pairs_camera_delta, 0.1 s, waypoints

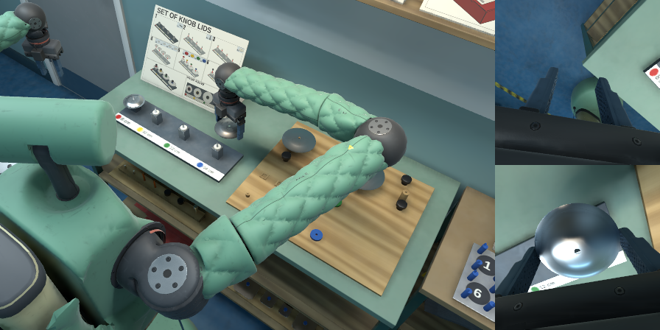R -61 -128 1398, -3 64 77, 67 59 -46, 99. L -679 -324 1451, -4 64 77, 99 11 -4, 48. Base. Camera 1124, 4 -64 -77

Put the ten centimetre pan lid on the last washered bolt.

R: position x=-93 y=-36 z=+23 rotation rx=+0.0 ry=+1.2 rz=+2.0 grip=-10 | L: position x=+0 y=+0 z=-1 rotation rx=+0.3 ry=+0.2 rz=+0.0 | base forward=+0 left=+0 turn_left=+0.0
